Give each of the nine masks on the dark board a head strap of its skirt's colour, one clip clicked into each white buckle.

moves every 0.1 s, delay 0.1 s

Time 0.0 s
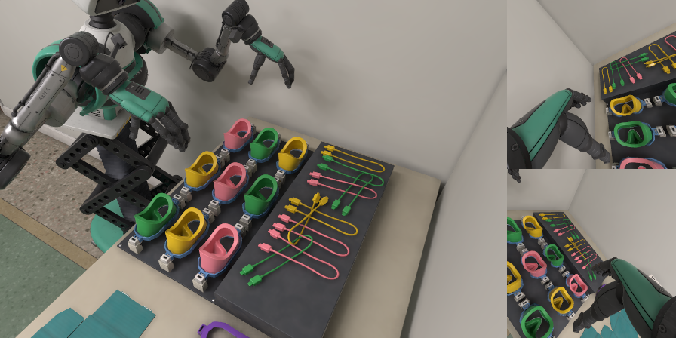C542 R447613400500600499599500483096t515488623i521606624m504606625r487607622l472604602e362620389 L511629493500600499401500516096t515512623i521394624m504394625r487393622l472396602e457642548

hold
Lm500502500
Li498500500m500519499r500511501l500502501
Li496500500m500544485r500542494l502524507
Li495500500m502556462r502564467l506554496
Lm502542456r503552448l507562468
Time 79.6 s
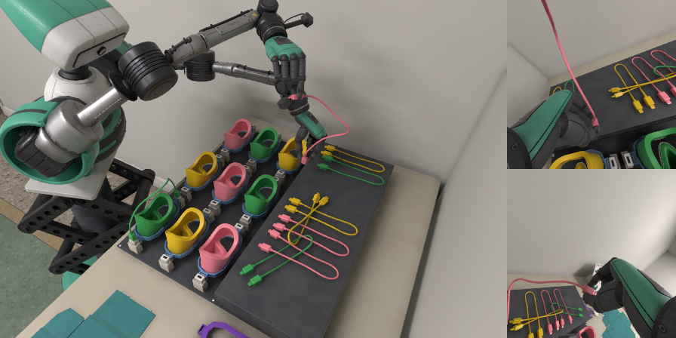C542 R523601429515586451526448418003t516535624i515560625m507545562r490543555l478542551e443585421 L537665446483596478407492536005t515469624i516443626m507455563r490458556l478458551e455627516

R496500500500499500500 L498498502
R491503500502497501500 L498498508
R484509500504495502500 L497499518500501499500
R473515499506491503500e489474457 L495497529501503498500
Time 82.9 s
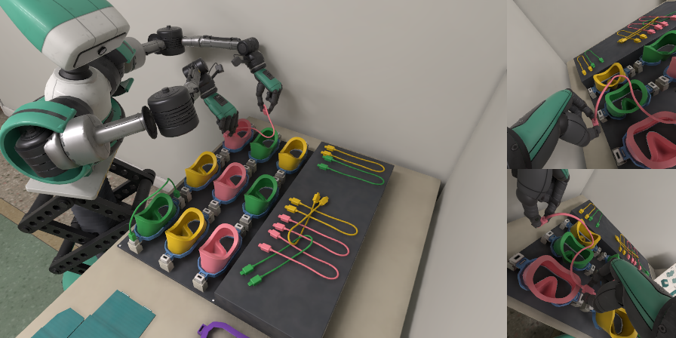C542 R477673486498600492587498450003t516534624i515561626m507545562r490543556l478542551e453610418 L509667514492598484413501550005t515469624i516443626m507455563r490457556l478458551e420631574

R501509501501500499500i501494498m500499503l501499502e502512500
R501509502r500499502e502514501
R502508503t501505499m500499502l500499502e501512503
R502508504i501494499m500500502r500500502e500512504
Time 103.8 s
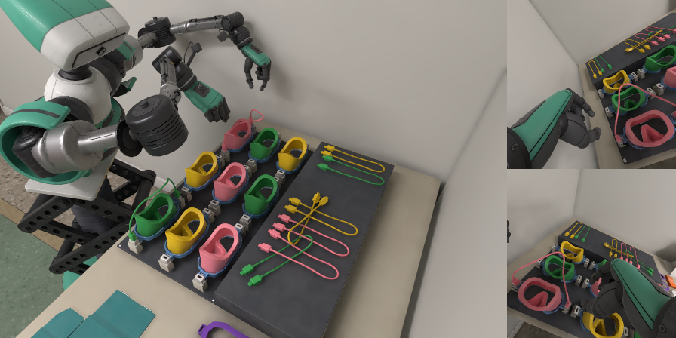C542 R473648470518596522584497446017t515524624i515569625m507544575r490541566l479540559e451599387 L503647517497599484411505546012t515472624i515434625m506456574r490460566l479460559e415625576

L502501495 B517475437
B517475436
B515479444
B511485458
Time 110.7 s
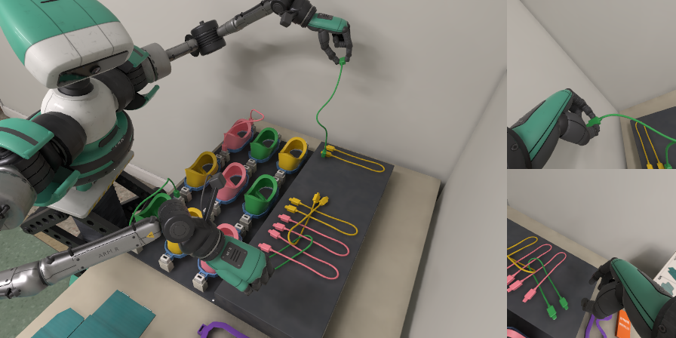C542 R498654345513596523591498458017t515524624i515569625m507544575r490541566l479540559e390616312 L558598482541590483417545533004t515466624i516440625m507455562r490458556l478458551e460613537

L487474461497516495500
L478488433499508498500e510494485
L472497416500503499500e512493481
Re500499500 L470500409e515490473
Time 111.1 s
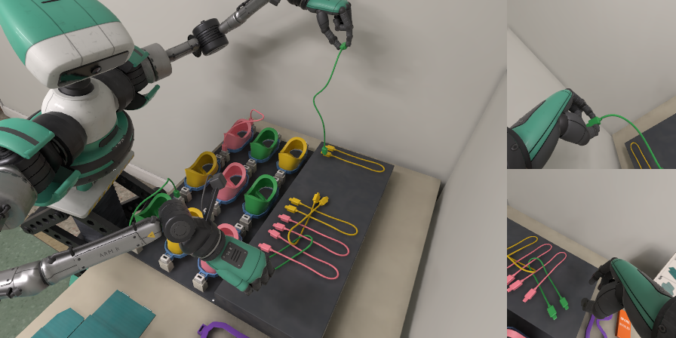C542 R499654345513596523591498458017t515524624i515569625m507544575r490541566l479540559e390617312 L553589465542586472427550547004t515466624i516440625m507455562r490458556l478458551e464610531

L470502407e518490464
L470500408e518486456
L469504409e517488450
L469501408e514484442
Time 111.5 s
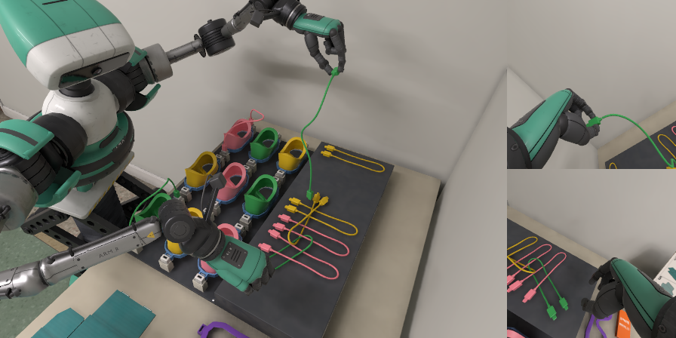C542 R498654345513596523591498458017t515524624i515569625m507544575r490541566l479540559e390616312 L541590428542586472427550547004t515466624i516440625m507455562r490458556l478458551e471605514

L470502408e509484438
R500500500 L471502414e504485435
R501501500 L474504424499500499500e499489441
R505506499 L480507443
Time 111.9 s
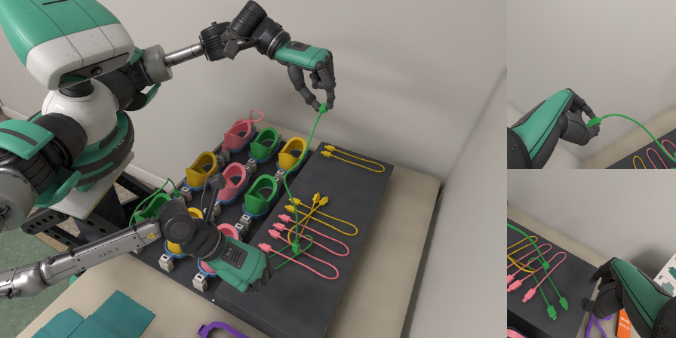C542 R499655344513596523591498458017t515524624i515569625m507544575r490541566l479540559e390616312 L529591393542587473427550547004t515466624i516440625m507455562r490458556l478458551e473599489

R512517496 L488513466
R520529493 L496518486
R528537490500500501500 L500519496
R527537490500501501500 L501517500
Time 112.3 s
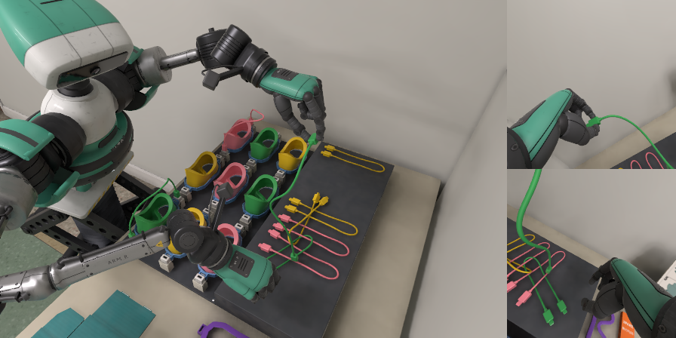C542 R504662342513596523591498458017t515524624i515569625m507544575r490541566l479540559e396618313 L525596380542586472428551546004t515466624i516440625m507455562r490458556l478458551e473601483

R520528492 L500512501
R511516495 L499506501
R504506498
R501501500
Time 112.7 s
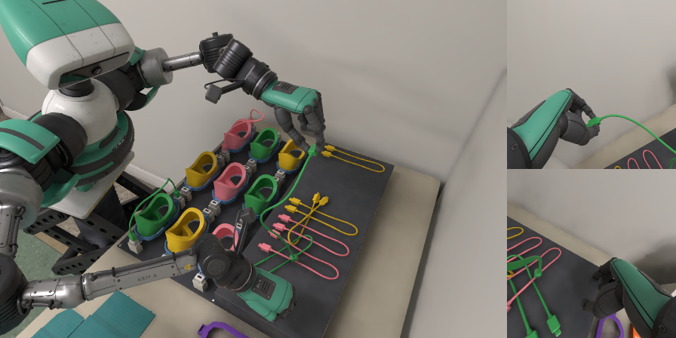C542 R512673339512596524591499458017t515524624i515569625m507544575r490541566l479540559e401620315 L525600380542586472428551546004t515466624i516440625m507455562r490458556l478458551e474603484

hold
Lt503490497r500499500
L500500500
hold
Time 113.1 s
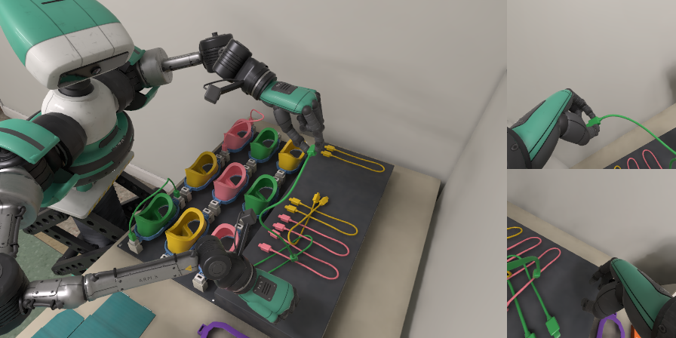C542 R512673339512596523591499458017t515524624i515569625m507544575r490541566l479540559e401620315 L525600380542586472428551546004t515466624i516440625m507455562r490457556l478458551e474603484

hold
hold
R500499500
hold
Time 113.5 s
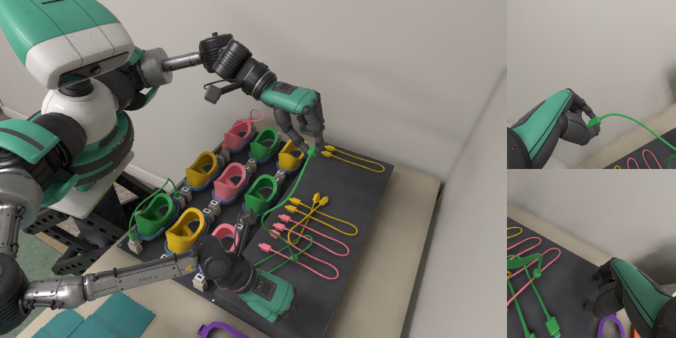C542 R512673339512596523591499457017t515524624i515569625m507544575r490541566l479540559e401620315 L525601380542586472428551546004t516466624i516440625m507455562r490457556l478458551e474603484

hold
Lt501491497i502510496
hold
hold
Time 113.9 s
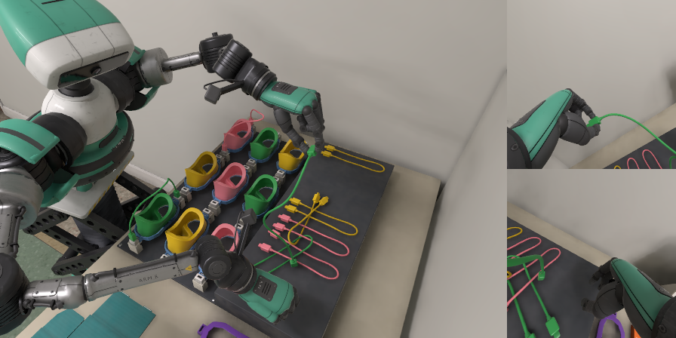C542 R512673339512596523590499457017t515524624i515569625m507544575r490541566l479540559e401620315 L525601380542586472428551546004t516466624i516440625m507455562r490457556l478458551e474603484

R502500502500497499500
R505500506501492497500
R510501511502485493500
R514502517504479490500
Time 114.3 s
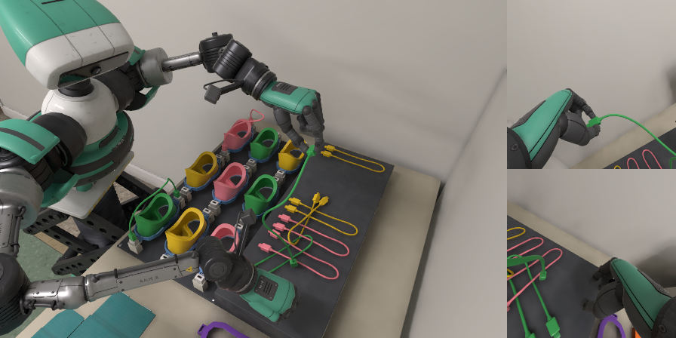C542 R513673341513596525593497464017t515524624i515569625m507544575r490541566l479540559e402621315 L525601380542586472428551546004t516467624i516440624m507455562r490457556l478458551e474603484

R517503519506475489500e509508503
R519502520507474489500
R519502520508476489500
R517503521508478490500
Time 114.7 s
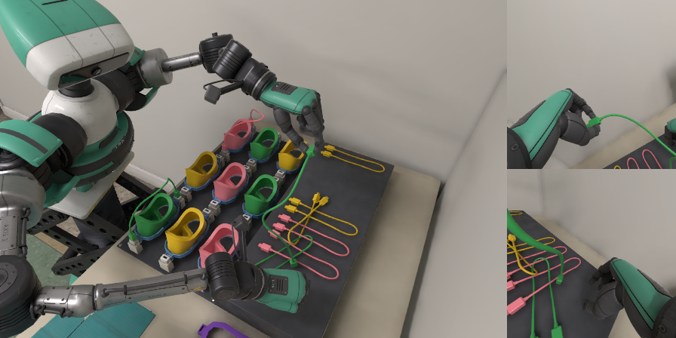C542 R520674349515592537599486496017t515524624i515569625m507544575r490541566l479540559e407626317 L525601380542586472428551546004t516467624i516440624m507455562r490457556l478458551e474603484

R510505522506483493500
R502505524503490496500
R497504522501496498500
R495503519501499499500
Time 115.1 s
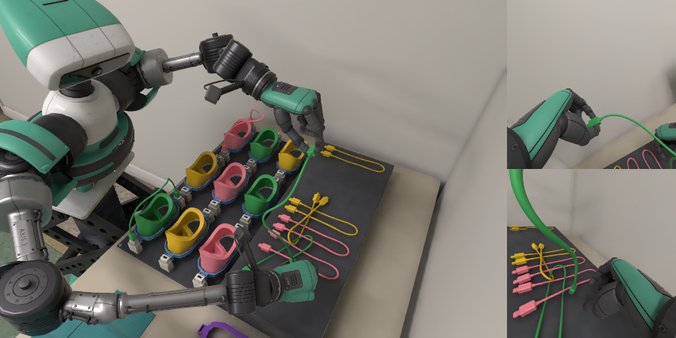C542 R523676359513588546596478515017t515524624i515569625m507544575r490541566l479540559e411632319 L525601380542586472428551546004t516467624i516440624m507455562r490457556l478458551e474603484

R496502513
R497501509
R499500505
R499500502
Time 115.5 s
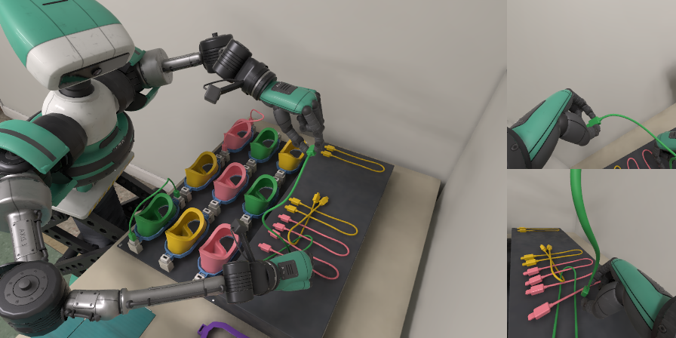C542 R522677364514587547596477515017t515524624i515569625m507544575r490541566l479540559e410632319 L525601380542586472428551546004t516467624i516440624m507455562r490457556l478458551e474603484

hold
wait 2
R500500501
R500501502
R499501502499499499500
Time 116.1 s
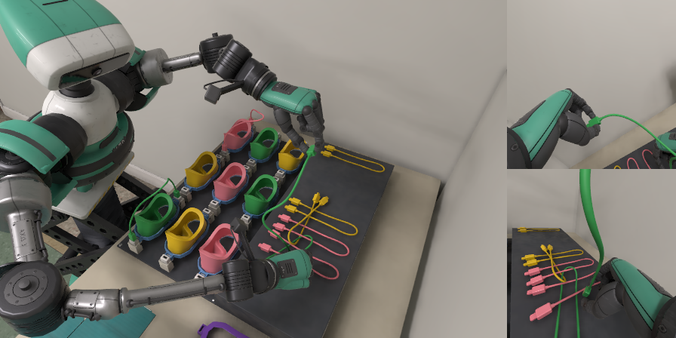C542 R522677364514587547596477515017t515524624i515569625m507544575r490541566l479540559e410632319 L525601380542586472428551546004t516467624i516440624m507455562r490457556l478458551e474603484

R499501502
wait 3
Rt500502500i500499500 Lt501489497
Rt500504500i500497500 Lt501488497i501510497
hold
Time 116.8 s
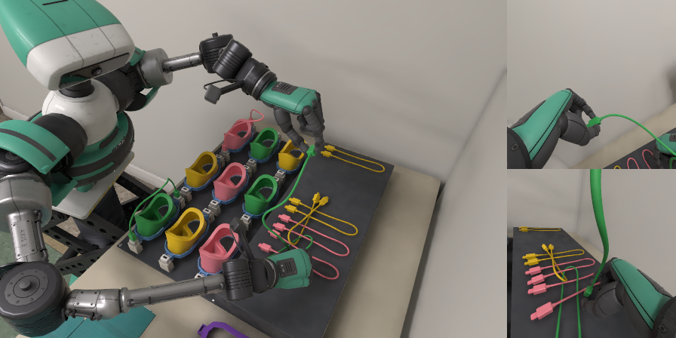C542 R522677364514587546596476516016t515525624i515569625m507544575r490541566l479540559e410632319 L525601380542586472428551546004t516466624i516440624m507455562r490457556l478458551e474603484

Rt500504500i500497500
Rt500503500i500496500 Li502511496
Rt500503500
Rt499503500i500496500
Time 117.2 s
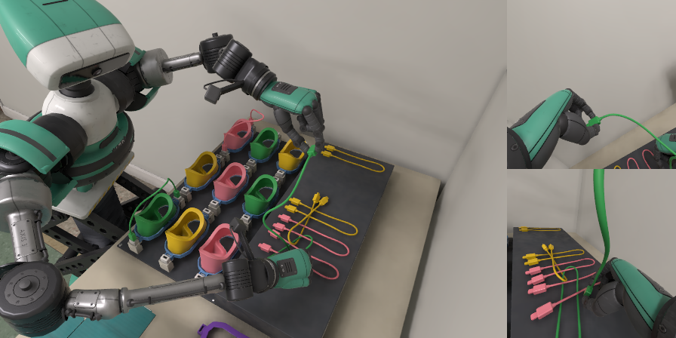C542 R522677364514587546596476516010t516530624i515565625m507544575r490541566l479540559e410632319 L525601380542586472428551546003t515466624i516440625m507455562r490457556l478458551e474603484

Rt499503500i500496500
Rt499503500i500496500
Rt500503500i500496500
Rt501500500i500499500
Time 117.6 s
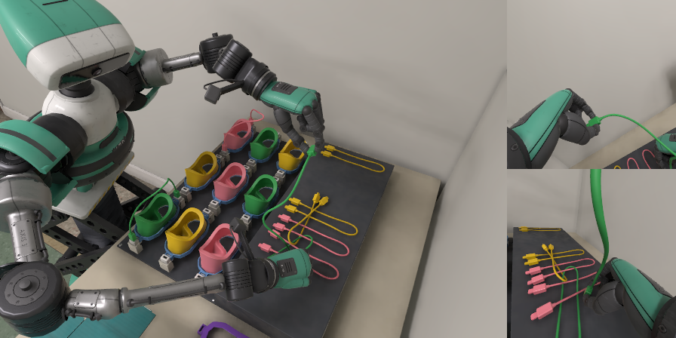C542 R522677364514587546596476516005t515532624i515561625m507544575r490541566l479540559e410632319 L525601380542586472428551546003t515466624i516440625m507455562r490457556l478458551e474603484

Rt501505498i501495498m500500499r500500499l500500499
Rt501510497i502490497m500500497r500500497l500500497
Rt501512496i502489496
R499499500m500500497r500500497
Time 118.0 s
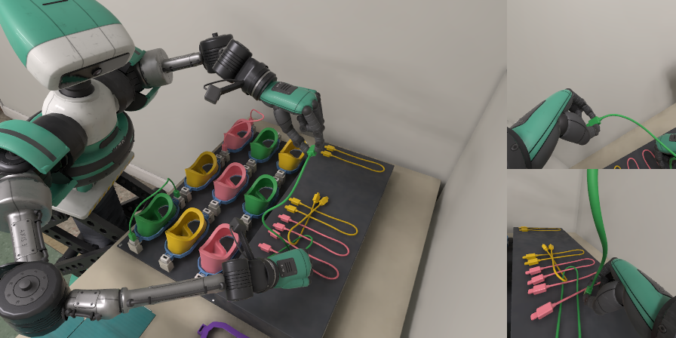C542 R522677364514587546596476516004t515533624i516560625m507544573r490540564l479540558e410632319 L525601380542586472428551546003t515466624i516440625m507455562r490457556l478458551e474603484

R498494498t501512496i502489496m500500497r500500497l501501498
R497488496t501511497m500500497l501501498 L500500501
R493480493499501500500m500500497r500500497l501501498e491487495 L500503507501500501500e500498507
R489475493499502500500m500500497r500500497l500500498 L499508515502500501500
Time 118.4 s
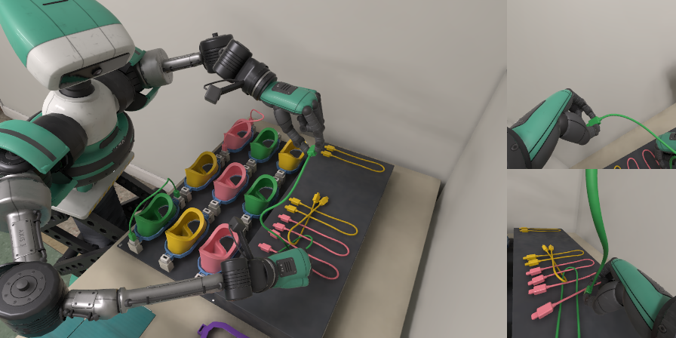C542 R521675363514587546596476516003t515534624i517560625m507544569r490540561l479540555e409631318 L525601380542586472428551546003t515466624i516440625m507455562r490457556l478458551e474603484

R484475498499504501500 L499514529503500502500
R481482506498506502500m500500497r500501497l500500498 L499523541504500503500
R480487513497507503500 L501528552504499504500
R481490517497508503500m500500497l500501498 L500531557505499505500e497515552
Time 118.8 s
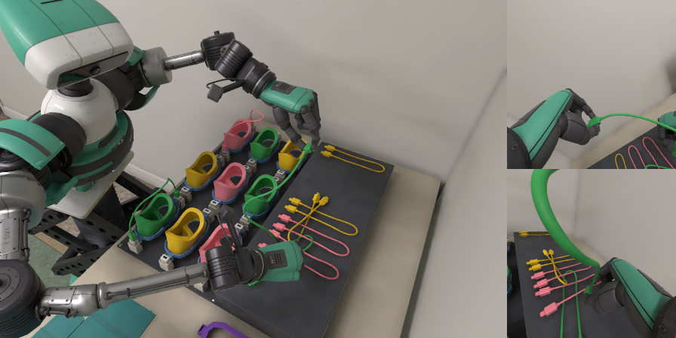C542 R515666363516589543597478510003t515534624i517560625m507544566r490541558l479541553e402624315 L525608392540588476426547548003t515466624i516440625m507455562r490457556l478458551e475607498

R480492520498508503500 L499532560506499505500e492512554
R481492521498509503500m500501498r499501499 L499533560506499505500
R483493526498509503500 L498533560506499505500
R486496532498509504500e506491502 L498533560506499506500
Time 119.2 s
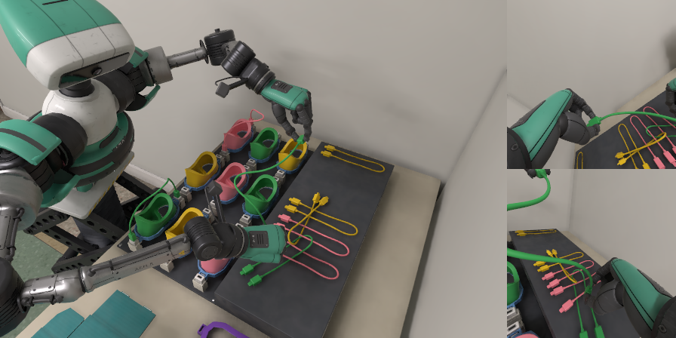C542 R507663371518591538598481499003t515534624i517560625m507545563r490542556l478541551e399621314 L525621416535592482423539550003t515466624i516440625m507455562r490457556l478458551e471613519

R491499543498509504500 L497533560507499506500
R496500553497510504500 L495533560507499506500
R500503562497511505500 L494533559507499506500
R502504566498511505500e555494531 L493533559507499506500e467507540
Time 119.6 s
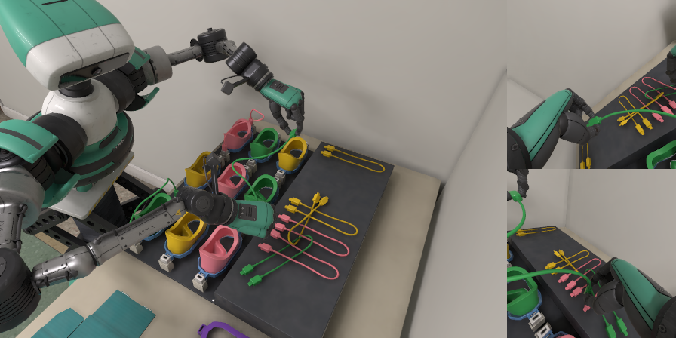C542 R504663388518593533598486487004t515534624i517560625m507545563r490542556l478541551e411618319 L523634440529595491420529552003t515466624i516440625m507455562r490457556l478458551e461619537

R503505568499511505500e557493539 L493533559507499506500e465505536
R503504568498511504500e556493547 L493532559506498506500e463505534
R503504569498511505500t503512497i501489497r500501500e554497555 L493533559506498506500
R503505569498511505500e549497562 L492534559507498506500
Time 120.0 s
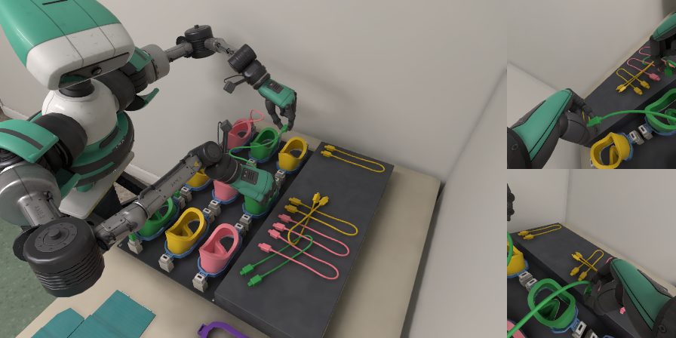C542 R505665415517595527596491472004t515534624i517560625m507545563r490542556l478541551e433616337 L520648464521598500417518552003t515466624i516440625m507455562r490457556l478458551e446621551

R503505569499511505500e542498567 L492534559507498506500
R503506569499511504500e535501571 L492534558506498506500
R502506565499510504500e526503569 L493532554506498505500
R502505557499508504500 L494529547505498504500
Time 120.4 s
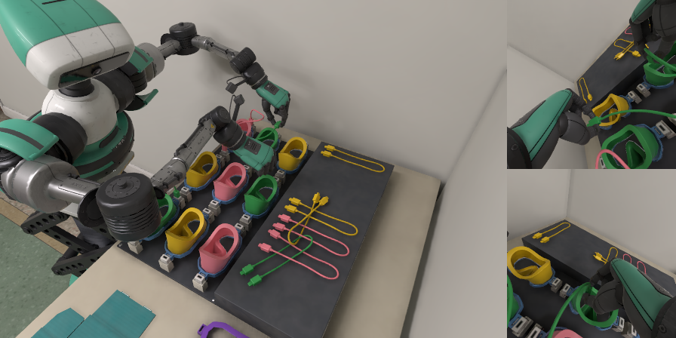C542 R507667442515596524590496458003t516534624i516560625m507545563r490543556l478541551e447616364 L516662488513599509414507551003t515466624i516440625m507455562r490457556l478458551e431622559

R502503542500506503500e510509547 L495521534504499503500
R501502526500504501500e505514530 L497513522503499503500
R500501512e502511514 L498506510
Rt501511497
